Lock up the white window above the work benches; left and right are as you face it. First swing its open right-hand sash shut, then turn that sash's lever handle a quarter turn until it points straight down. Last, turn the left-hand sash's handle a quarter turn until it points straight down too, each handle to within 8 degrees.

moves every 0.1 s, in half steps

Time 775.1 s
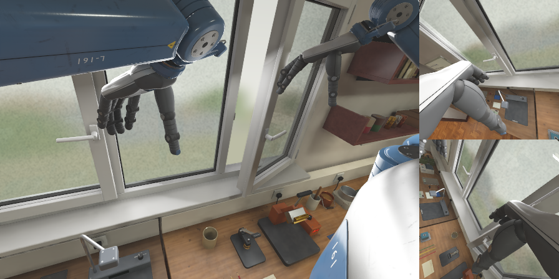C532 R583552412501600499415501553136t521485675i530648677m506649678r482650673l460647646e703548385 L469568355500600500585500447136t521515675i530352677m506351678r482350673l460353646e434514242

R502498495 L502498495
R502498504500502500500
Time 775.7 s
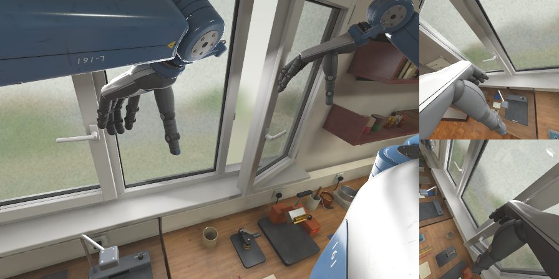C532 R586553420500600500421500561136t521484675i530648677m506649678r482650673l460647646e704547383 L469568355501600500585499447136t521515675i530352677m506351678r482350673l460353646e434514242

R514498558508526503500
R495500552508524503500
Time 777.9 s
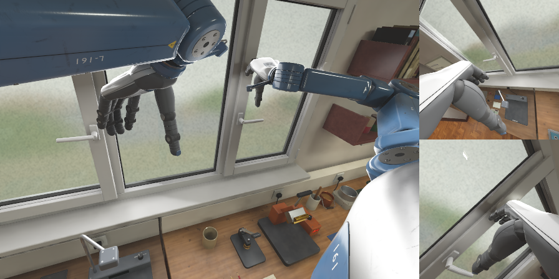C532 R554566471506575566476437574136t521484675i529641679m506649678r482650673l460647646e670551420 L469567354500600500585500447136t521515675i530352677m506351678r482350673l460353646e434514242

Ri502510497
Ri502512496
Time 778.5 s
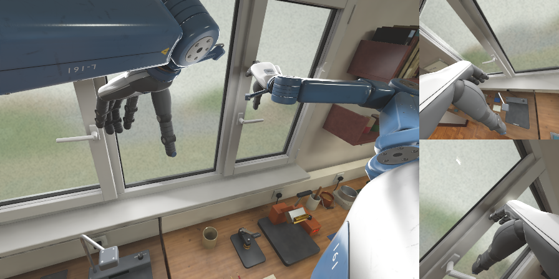C532 R554568472502569573480429568136t521484675i530643679m506649678r482650673l460647646e671549420 L467568356499600502583502444136t521515675i530352677m506351678r482350673l460353646e433516240

R512548505523504515500i502517493 L457520504510518506500
R517552507522504513500i501514494 L451524505515522508500
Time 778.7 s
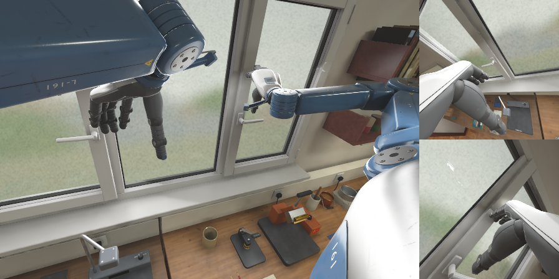C532 R554574473499559580486420559136t521484675i531654675m506649678r482650673l460647646e672548419 L461571357497600506578506437136t521515675i530352677m506351678r482350673l460353646e431519237

R521556505522504512500i500509496 L448528504518524509500
R523560502521502510500i500504498 L445530503518524509500
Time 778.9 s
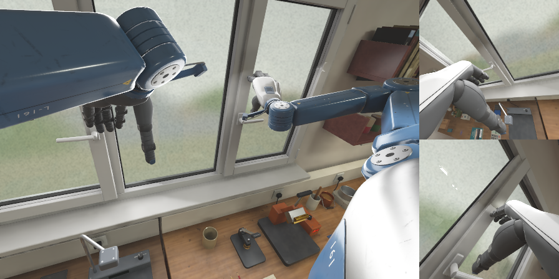C532 R556579474497553585490415552136t521484675i531657674m506649678r482650673l460647646e672547419 L456574359494599512572512431136t521515675i530352677m506351678r482350673l460353646e428524231

R525562501521500510500i499495502 L443530502520522508500
R530568505521500510500i499493503 L441530503520522508500
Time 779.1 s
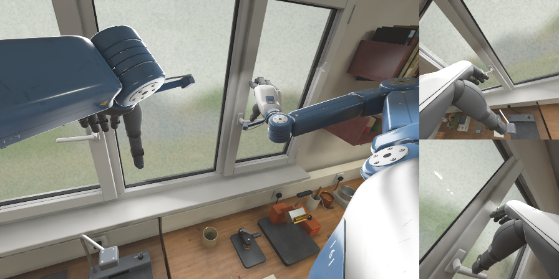C532 R558585475495546589493411545136t521484675i531651676m506649678r482650673l460647646e671547419 L450577361493598518566518427136t521515675i530351677m506351678r482350673l460353646e425530225

R530576507522498512500 L440532506522520509500
R533584512523496511500 L437536509524520508500
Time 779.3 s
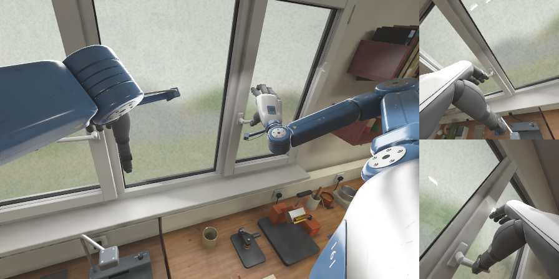C532 R561593476492538592496407538136t521484675i530649677m506649678r482650673l460647646e670549420 L444580362492596525559525424136t521515675i530351677m506351678r482350673l460353646e423536220

R537592515523494511500i500499500 L437538512524520508500
R541600520525492510500 L437538514524518508500
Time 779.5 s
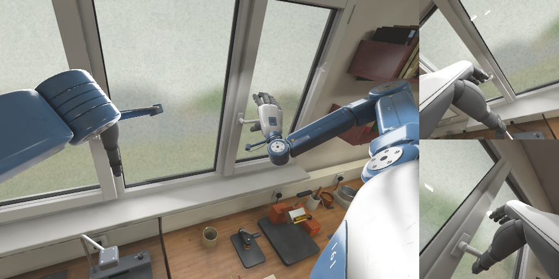C532 R564599477489531594498405531136t521484675i530649677m506649678r482650673l460647646e668552422 L439583364491595531554531422136t521515675i530351677m506351678r482350673l460353646e422543214

R541606520525488510500 L440538514524516508500
R540604518522482509500 L442538514526514507500e495572462
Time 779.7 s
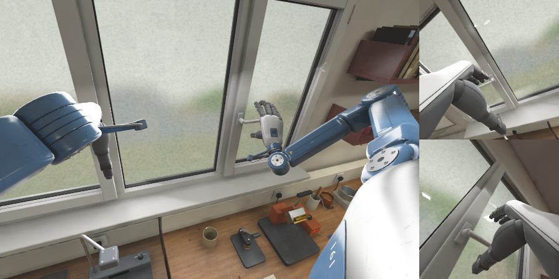C532 R569612480482519596501402520136t521484675i530648677m506649678r482650673l460647646e667557424 L431588367491591541547540421136t521515675i530351677m506351678r482350673l460353646e421550210

R537594515520480508500 L442538514526514507500e497570472
R528574511517480507500 L442538514526512507500e498574479
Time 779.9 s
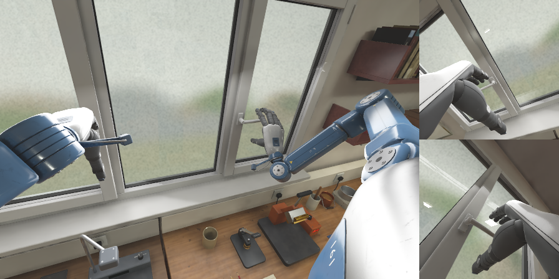C532 R572621482474512596502401513136t521484675i530648677m506649678r482650673l460647646e665562425 L426591370491587548543547423136t521515675i530351677m506351678r482350673l460353646e421556206

R517560507511482508500 L443540515528512506500
R504542504503490510500 L442540518528510506500
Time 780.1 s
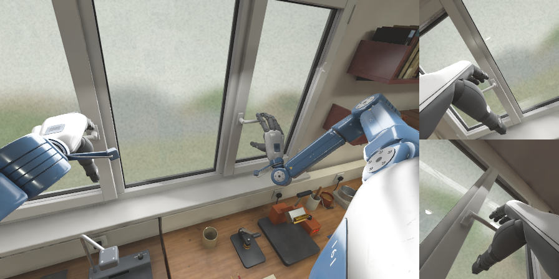C532 R573626483467507594504400509136t521484675i530648677m506649678r482650673l460647646e664566425 L420595373492582556538555426136t521515675i530351677m506351678r482350673l460353646e421563204

R497532504497498513500 L440542519529508508500
R492524502493504513500 L442542523529508508500
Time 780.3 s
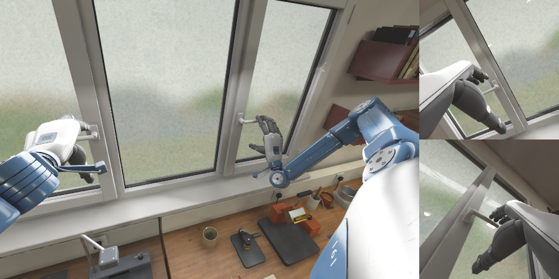C532 R572629483467506594509401510136t521484675i530648677m506650678r482650673l460647646e663570426 L414598376491577564534562430136t521515675i530351677m506351678r482350673l460353646e421571203

R490524503493504513500 L446542523528506506500
R487528502492504515500m499498501 L454538523528504506500
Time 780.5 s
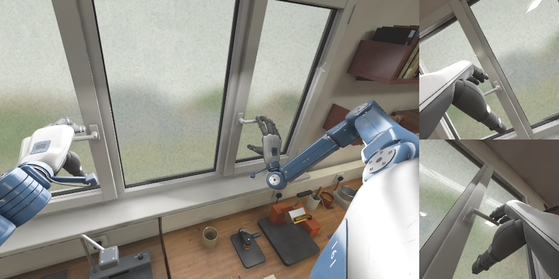C532 R571631483467506594514402511136t521484675i531652676m507655676r482654672l460647646e661574426 L409602379492571570532569435136t521515675i530351677m506351678r482350673l460353646e422581204

R484538504490504516500m499494501 L460536522525502505500
R479544506488504520500m499492502r500495501 L464534527523502506500
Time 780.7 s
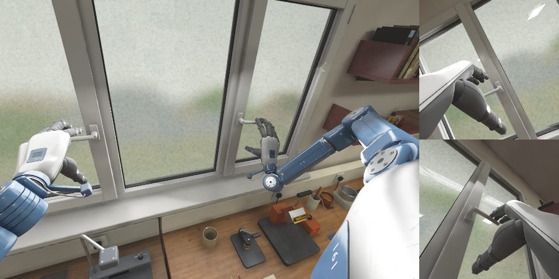C532 R570634483468506595520403513136t521484675i531654675m506656676r482653672l460647646e659579427 L405605381491565576529574440136t521516675i530351677m506351678r482350673l460353646e424592205

R472546507486504521500i499493502m499490502 L463532528523500506500
R464546505484504522500i499491503m499489502r501495502 L460536531526498507500
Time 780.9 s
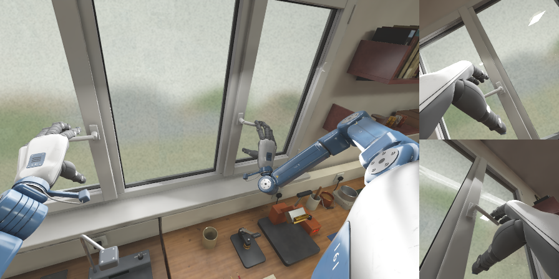C532 R567638484469506595528405515136t521484675i530655674m506654677r482651672l460647646e657585427 L401608384490559580527579445136t521516675i530351677m506351678r482350673l460353646e428604209

R462544499484502522500i499489504m499488503r501495502 L457538535528496506500
R458542492484502522500i499487504m499489502 L457540535529494508500
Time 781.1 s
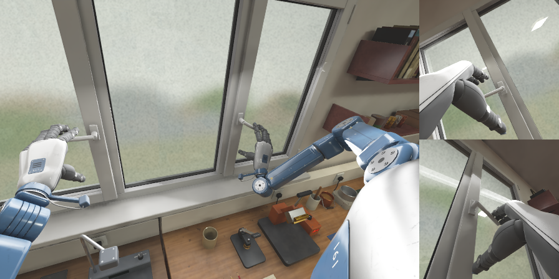C532 R564642484470507595537409518136t521484675i530657673m505650678r482648673l460647646e654591427 L397611388489551585526584453136t521516675i530351677m506351678r482350673l460353646e433617214

R457538486484502522500i500485505m500491502 L457540535530492510500
R453534481484504522500i500482506m500493501r500502499e470570490 L462540535530490512500
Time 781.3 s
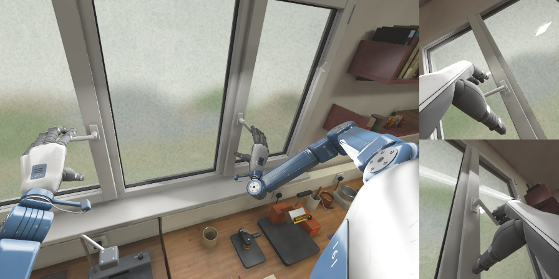C532 R560646483470508595544413521136t521484675i529657673m505645679r483647674l460647646e650597427 L392615392485543589524589461136t521516675i530351677m506351678r482350673l460353646e440628220

R450530480484504522500i500479507m500496500e475574486 L464538536530488512500e567586594
R448526477483502520500i500475508m500498500e475574481 L470534538529486512500e561566595
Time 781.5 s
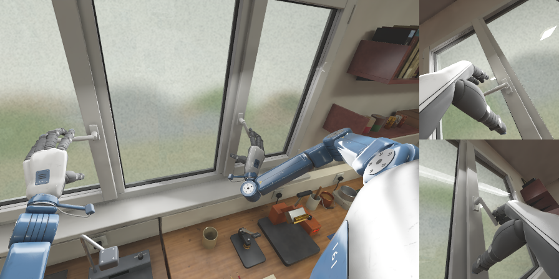C532 R555648481471509595552418524136t521484675i529656674m505642679r482649673l460647646e648604426 L389618396481533592521593471136t521516675i530351677m506351678r482350673l460353646e446637228

R444520477485502519500m501501500r500501500e472568480 L470530538528484511500e555544596
R441514476485502519500i501477507m501505499e468566480 L476530537526484512500e549530594
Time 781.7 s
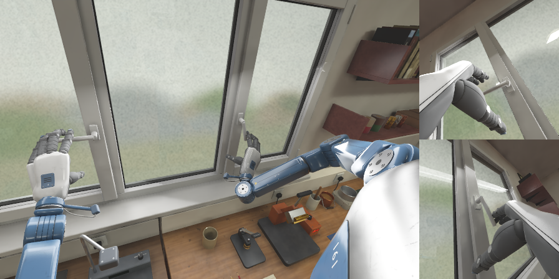C532 R552649479471511595557422526136t521484675i528652676m505643679r482649673l460647646e646610424 L387620399477526594519596479136t521516675i530351677m506351678r482350673l460353646e451641236

R438510475487500518500i502480505m500506499e465564480 L478528536524484512500e541516594
R441502476488500515500i503482505e470560477 L481526534522484513500e532504591
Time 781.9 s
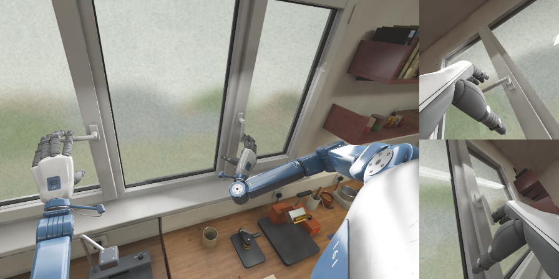C532 R545651477472513595565429529136t521484675i527646677m506648678r482650673l460647646e642617422 L384623404469514594515598490136t521516675i530351677m506351678r482350673l460353646e455643244

R446498478490500512500i504484504e475554477 L483520529520484512500e524494582
R465494484494498505500m500501500e486534485 L490510516e514492555
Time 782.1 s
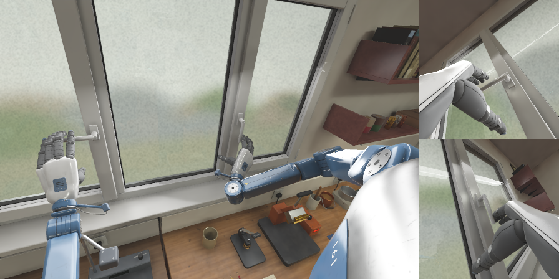C532 R542651476472514595569434530136t521484675i525654675m505649678r482650673l460647646e640622419 L382625407464506593511599497136t521516675i530351677m506351678r482350673l460353646e458643252

Ri506480506 L495502503504494503500e507494528
R480496488 L495496489
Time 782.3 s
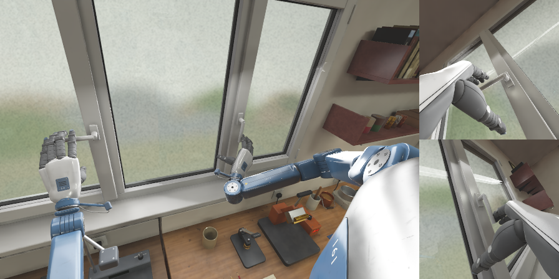C532 R542651476472514595570436531136t521484675i525654674m505649678r482650673l460647646e640624419 L382625408463506593510599498136t521516675i530351677m506351678r482350673l460353646e459643254

Ri507478507
hold
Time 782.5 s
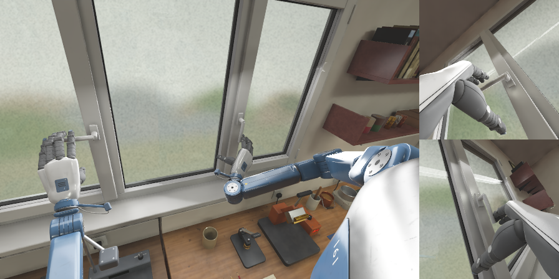C532 R542651476471514595570436531136t521484675i525656674m505649678r482650673l460647646e640624419 L382625407463506593510599498136t521516675i530351677m506351678r482350673l460353646e459643253

Ri508476507
L496500497
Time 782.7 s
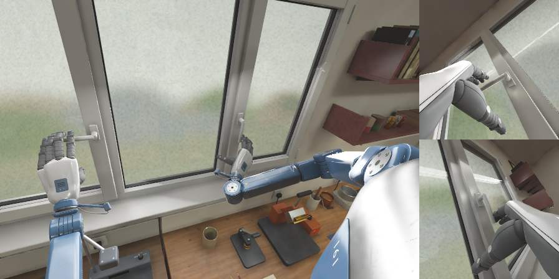C532 R542651476471514595570436531136t521484675i525656674m505649678r482650673l460647646e640624418 L382625407463506593510599498136t521516675i530351677m506351678r482350673l460353646e459643253

R485496492i509476508
Ri510476507 L496498496
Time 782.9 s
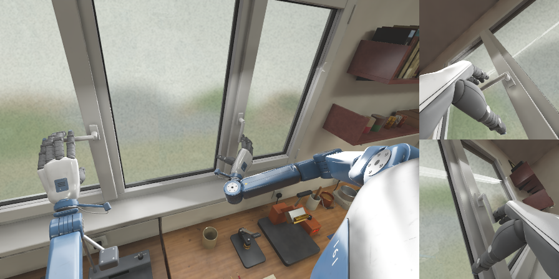C532 R542651476471514595571436531136t521484675i525656674m505649678r482650673l460647646e640624418 L382625407463506593510599498136t521516675i530351677m506351678r482350673l460353646e459643254

hold
Ri511475508
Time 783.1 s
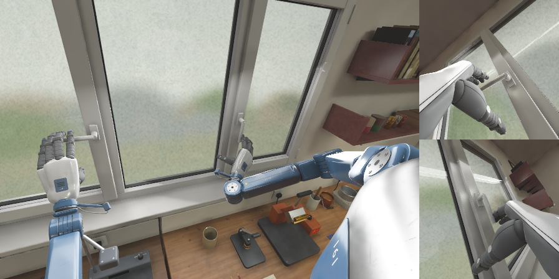C532 R542651476471514595571437531136t521484675i526655674m505649678r482650673l460647646e640624418 L381625407463506593510599498136t521516675i530351677m506351678r482350673l460353646e459643254

R482496491i511477507
Ri511476507
Ri512476507
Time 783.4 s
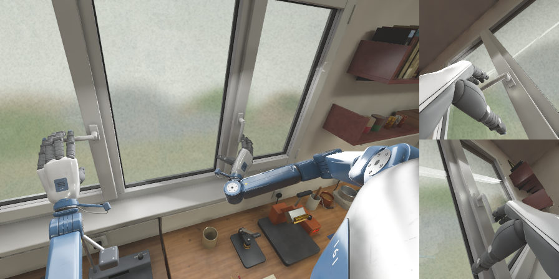C532 R542651476471514595571437531136t521484675i528655674m505649678r482650673l460647646e640624418 L382625407463506593510599498136t521516675i530351677m506351678r482350673l460353646e459643254

Ri512476507
hold
Ri511476507
hold
Ri511476507
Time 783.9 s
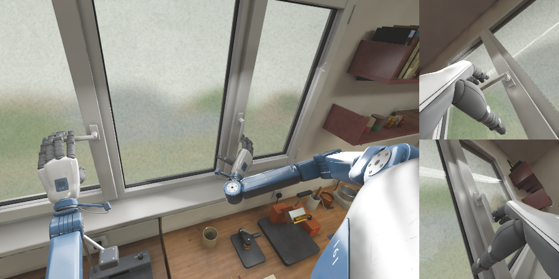C532 R542651476471514595572437531136t521484675i530655674m505649678r482650673l460647646e640624418 L382625407463506593510599498136t521516675i530351677m506351678r482350673l460353646e459643254

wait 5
Ri511475507
L496500493
hold
hold
Ri511476507
hold
hold
hold
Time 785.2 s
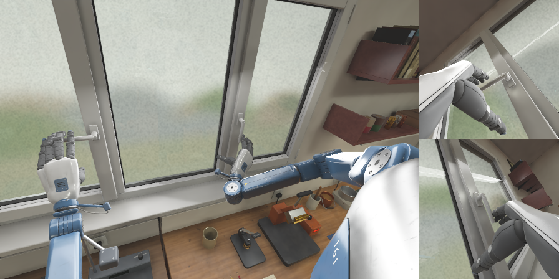C532 R542651476471514595572438531136t521484675i530656674m505649678r482650673l460647646e640625418 L382625407463506593510599498136t521516675i530351677m506351678r482350673l460353646e458643253

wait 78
R483492493 L496500493499500498500
R495492498e511496499 L495508494499500494500
